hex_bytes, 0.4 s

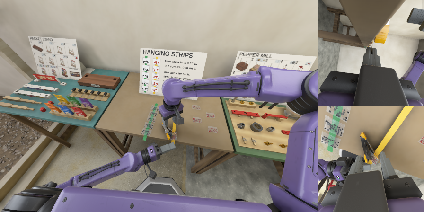R 55 460 282, 2 100 -4, 90 0 44, 43. L 68 544 191, 94 0 35, 0 -100 0, 2. Base. Camera 1306, 0 76 64, 100 0 0

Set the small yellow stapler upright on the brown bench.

9527959477F68627FE898800800800800800800FFF800800800
